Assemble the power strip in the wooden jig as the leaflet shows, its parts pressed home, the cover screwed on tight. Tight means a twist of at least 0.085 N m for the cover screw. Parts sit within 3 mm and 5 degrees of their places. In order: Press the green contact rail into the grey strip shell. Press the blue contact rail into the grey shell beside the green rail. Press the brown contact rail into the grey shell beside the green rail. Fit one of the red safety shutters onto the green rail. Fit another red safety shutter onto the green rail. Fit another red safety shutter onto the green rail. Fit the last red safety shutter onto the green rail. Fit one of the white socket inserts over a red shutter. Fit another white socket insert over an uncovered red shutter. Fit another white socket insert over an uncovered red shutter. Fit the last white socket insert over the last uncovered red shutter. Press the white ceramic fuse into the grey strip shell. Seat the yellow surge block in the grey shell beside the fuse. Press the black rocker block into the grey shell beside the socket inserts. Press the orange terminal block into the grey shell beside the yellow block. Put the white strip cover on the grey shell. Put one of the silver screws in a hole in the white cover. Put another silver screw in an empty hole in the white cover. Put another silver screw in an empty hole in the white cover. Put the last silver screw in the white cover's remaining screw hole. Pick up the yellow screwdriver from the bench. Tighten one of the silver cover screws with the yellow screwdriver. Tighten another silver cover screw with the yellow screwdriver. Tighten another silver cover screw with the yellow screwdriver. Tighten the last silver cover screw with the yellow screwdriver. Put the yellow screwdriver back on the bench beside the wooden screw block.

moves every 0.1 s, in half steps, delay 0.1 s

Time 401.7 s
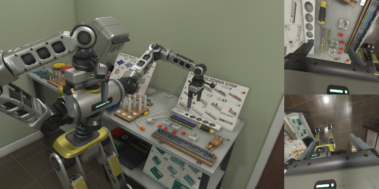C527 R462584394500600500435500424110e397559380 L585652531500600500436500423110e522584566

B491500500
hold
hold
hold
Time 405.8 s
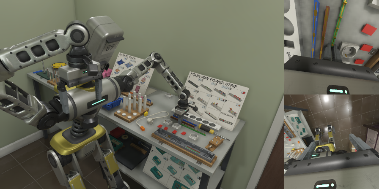C527 R459584396500600500435500424110e396559382 L576699543501600500438500422007e526599570

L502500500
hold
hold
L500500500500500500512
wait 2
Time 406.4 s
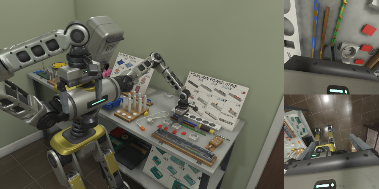C527 R459584396500600500435500424110e396559382 L576699543500600500438500422019e527599570

hold
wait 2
L500486500
L500470500
L504460497
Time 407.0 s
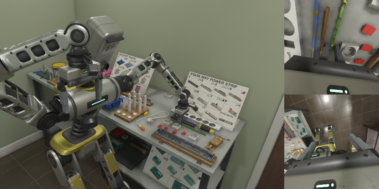C527 R460584396500600500435500424110e396559382 L576697543500600500438500422019e525597570

L511458492500500500503
L532462476
L554468458
L566482448500502502500
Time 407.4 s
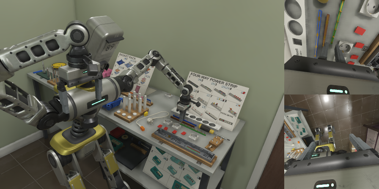C527 R459584396500600500435500424110e395559382 L581688539501600500437500422022e527599569

L567494450
L553500463
L534502474
L516502487
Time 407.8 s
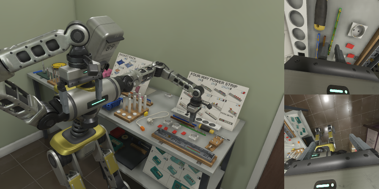C527 R460584396500600500435500424110e396559382 L593687529499600500437500422022e534617566

hold
hold
hold
hold
L500516500
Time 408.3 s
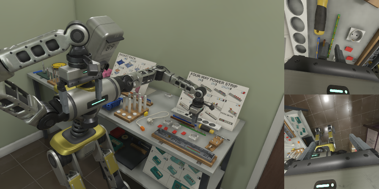C527 R459584396500600500435500424110e396559382 L595687528500600500437500422022e534618566

L500532500
L498544498
L498546498
L500538500
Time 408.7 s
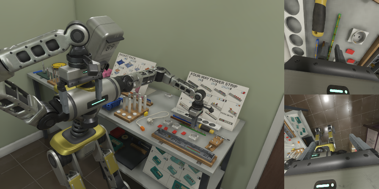C527 R459584396500600500435500424110e396559382 L594694528500600500437500423022e535622565

L500528500
L500516500
hold
hold
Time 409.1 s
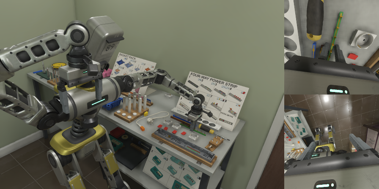C527 R459584396500600500435500424110e396559382 L594699528500600500437500423021e535624564

hold
L500500500500500500479
hold
hold
hold
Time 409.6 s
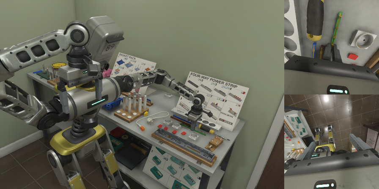C527 R459584396500600500435500424110e396559382 L594699528500600500437500423007e535624564

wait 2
L500486500
L500470498
L495456483
L489452459
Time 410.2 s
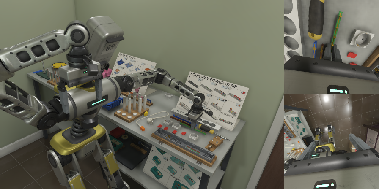C527 R459584396500600500435500424110e396559382 L594695528500600500437500422007e535621565

L484458432
L479472410
L475484399
L474492397
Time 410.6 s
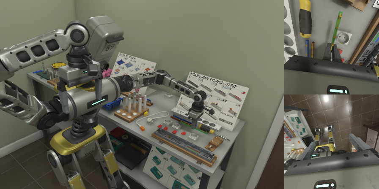C527 R459584396500600500435500424110e396559382 L590687512500600500437500423007e538629560

L474498397
L474504397500498500500
L475508403
L477510415
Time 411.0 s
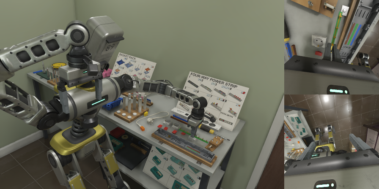C527 R459584396500600500435500424110e396559382 L584687489500600500438500422007e544642546

L483508438
L489508459
L497504480
L499502494
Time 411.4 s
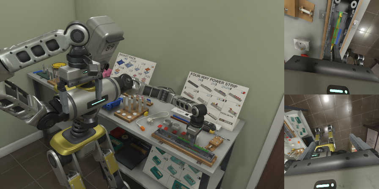C527 R459584396500600500435500424110e396559382 L580689477500600500438500422007e545646539

hold
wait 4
L500502500
L500506500
L500508500
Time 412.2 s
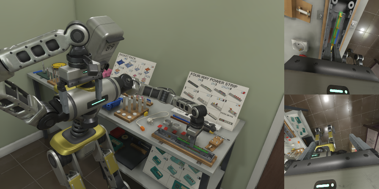C527 R459584396500600500435500424110e396559382 L580689477500600500438500422007e545646539

L500510498
L500510498
L500512500
L500512502
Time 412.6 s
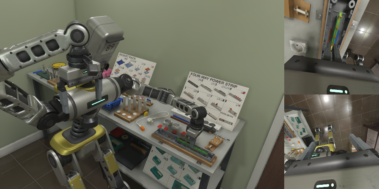C527 R459584396500600500435500424110e396559382 L580691477500600500437500422007e545647539

L500510502
L502510500
L502510500
L500510500
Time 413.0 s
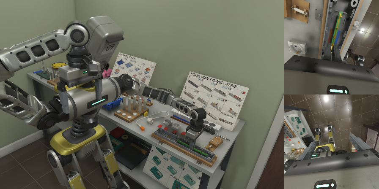C527 R459584396500600500435500424110e396559382 L581694477500600500437500422007e545647539

L500510500
L500512500
L500514500
L502500500500500500500
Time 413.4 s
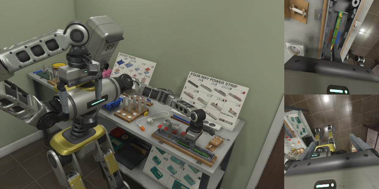C527 R459584396500600500435500424110e396559382 L581695477501600500438500422007e544648539

hold
hold
hold
hold
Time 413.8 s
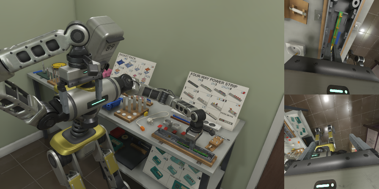C527 R459584396500600500435500424110e396560382 L581695477501600500438500422007e544648539

hold
L498500500500500502500
hold
L498502498
L498504498
L498506500
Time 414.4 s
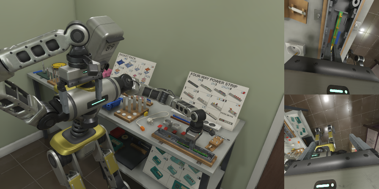C527 R459584396500600500435500424110e396559382 L580695477500600500438500422007e544648539

L498508500
L500508500
L500508500500498500500
hold
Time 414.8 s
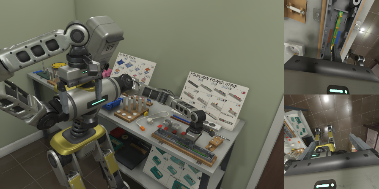C527 R459584396500600500435500424110e396559382 L580696477499600500438500422007e544648539

hold
L500506500
L500508500
hold
hold
L500510500
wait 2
L500506500
L500504500500500500510
L500504500500500500507
hold
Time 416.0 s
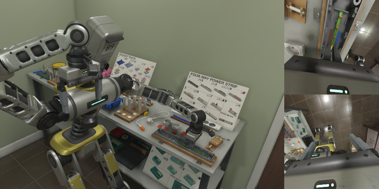C527 R459584396500600500435500424110e396560382 L580696477499600501438500422017e544648538

hold
hold
hold
L500488500
L500474500
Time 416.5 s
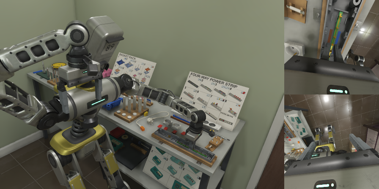C527 R459584396500600500435500424110e396560382 L580695477499600501438500422014e544648539

L500460502
L499456508
L500458535
L500462563
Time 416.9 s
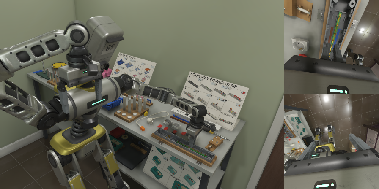C527 R459584396500600500435500424110e396559382 L580687480500600500438500422014e545644541

L501472587
L499482602498502500500
L498490606
L498492606
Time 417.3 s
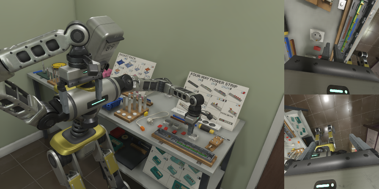C527 R459584396500600500435500424110e396560382 L580682501500600500437499422014e538630560

L500496606500502500500
L499498604e459362533
L500500606e460386517
L500502608e461416511
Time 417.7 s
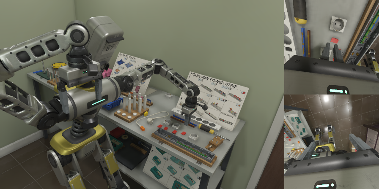C527 R459584396500600500435500424110e396560382 L580682524500600500436499423014e529602568

L500506609
L500508608
L501510599
L500510585500502500500
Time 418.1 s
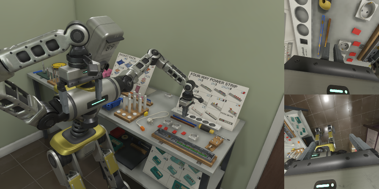C527 R459584396500600500435500424110e396560382 L581683547500600499437499423014e523593570

L498510563
L499508543
L500506522502500500500
hold
